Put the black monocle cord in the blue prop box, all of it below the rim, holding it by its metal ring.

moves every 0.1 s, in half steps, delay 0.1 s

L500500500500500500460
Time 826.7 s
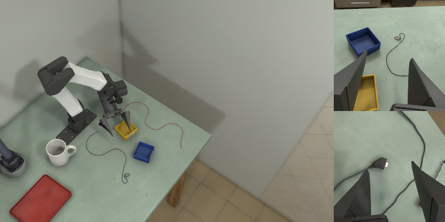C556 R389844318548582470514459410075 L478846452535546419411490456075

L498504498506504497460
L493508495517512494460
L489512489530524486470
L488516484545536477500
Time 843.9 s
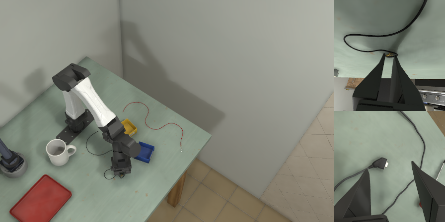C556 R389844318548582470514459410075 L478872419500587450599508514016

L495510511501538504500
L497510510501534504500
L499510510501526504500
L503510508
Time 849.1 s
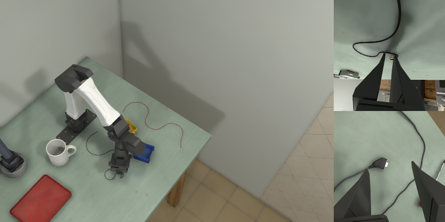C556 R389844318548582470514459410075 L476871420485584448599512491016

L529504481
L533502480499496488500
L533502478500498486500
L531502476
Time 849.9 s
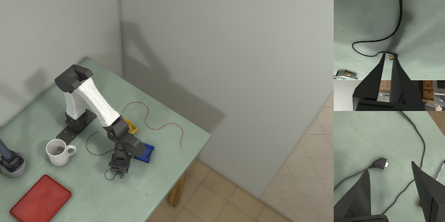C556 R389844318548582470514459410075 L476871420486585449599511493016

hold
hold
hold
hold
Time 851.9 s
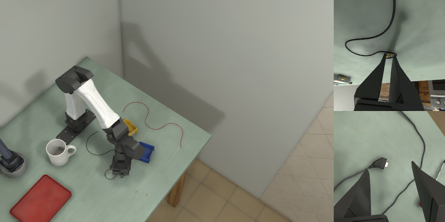C556 R389844318548582470514459410075 L478872419492588454600507495013

L504506482
L503508488498502500497
L501508490498502500500
L503508490498502500497
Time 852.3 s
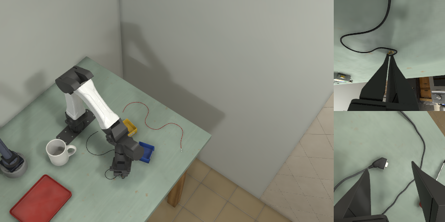C556 R389844318548582470514459410075 L479871417493588452600505494004

hold
hold
hold
hold
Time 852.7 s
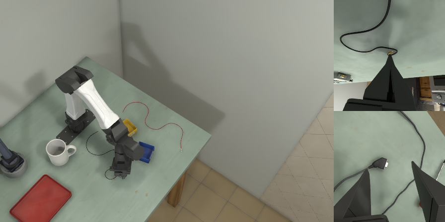C556 R389844318548582470514459410075 L479871417493587452600505494000

L500494500500500500500
L499484506504500500515
L496486514512504501500
L495492522520506502500
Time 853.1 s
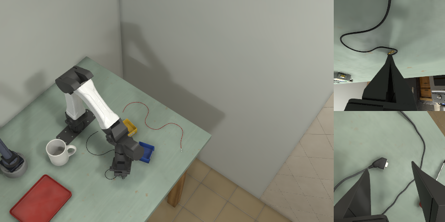C556 R389844318548582470514459410075 L479871417492588453600506494015

L497496524526510501500
L499500522528512499500
L498506516526512501500
L499508510522510501500
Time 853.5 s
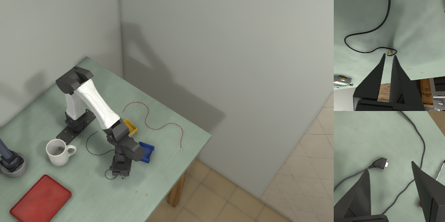C556 R389844318548582470514459410075 L479870419491591461599507492015

L501506506
hold
hold
hold
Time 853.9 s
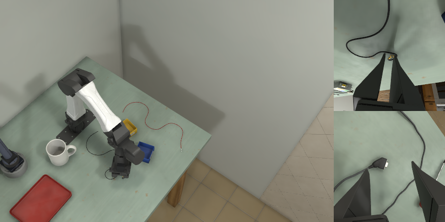C556 R389844318548582470514459410075 L478871420490593465599508491015

L503500492504502500497
L504500484504500500496
L508498471500498498500
L511498463499498494500
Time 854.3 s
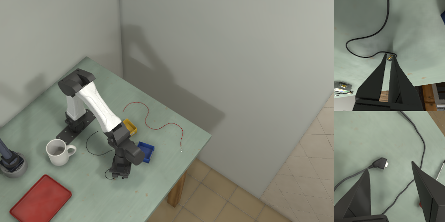C556 R389844318548582470514459410075 L479871420489593466599508491011

L512498465497498494500
L514500471
L508512485500498498500
L500524496504498500500
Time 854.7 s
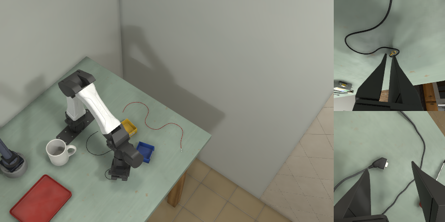C556 R389844318548582470514459410075 L478871417490593466599507491011

L496530500506498503500
L494530501
hold
hold
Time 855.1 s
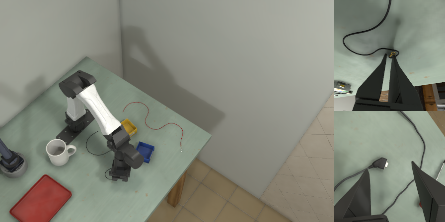C556 R389844318548582470514459410075 L478872417490593466599508491011

hold
L491526511507500505500
L486526516509500507497
L486526518511500507500
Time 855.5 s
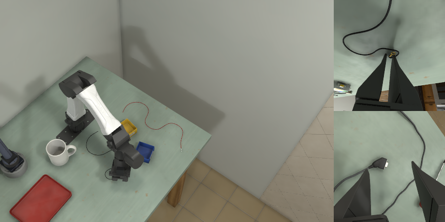C556 R389844318548582470514459410075 L479872417490594466599507492008

L483526520511500509497
hold
hold
hold
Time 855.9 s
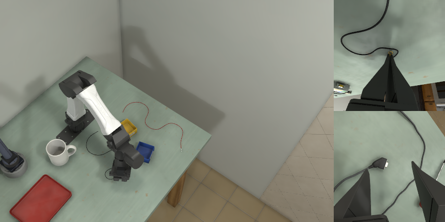C556 R389844318548582470514459410075 L479872417491594466599507492002

L486502514512500503500
L490480513512500499500
L490454519510498501500
L489424527507494505500
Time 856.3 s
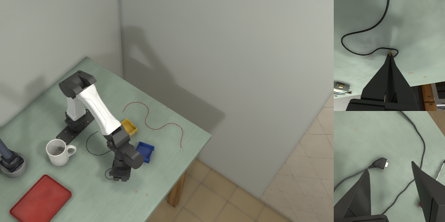C556 R389844318548582470514459410075 L478872418490594468599508492002

L491388525497488506500
L493356523485482506500
L497334526475474505500
L496328532467468504500
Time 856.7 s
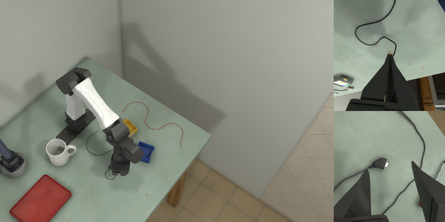C556 R389844318548582470514459410075 L478857421491593465600508496002

L492326535461464505500
L487328539457460503500
L485330540453458502500
L485332540452458500500
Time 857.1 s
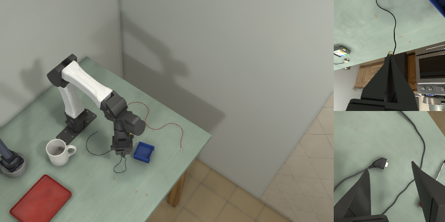C556 R389844318548582470514459410075 L480838425500587450599505510002

L487334537450458496500
L490338533450460494500
L494338530451460492500
L497336528449460490500
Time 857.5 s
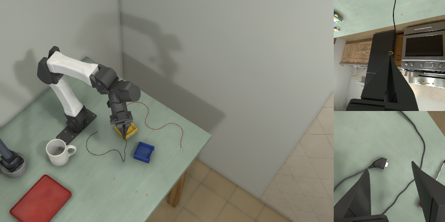C556 R389844318548582470514459410075 L482815431518573434596503529002

L503328527448460483500
L507320525447460475500
L503318523449460472500
L503316521450458468500
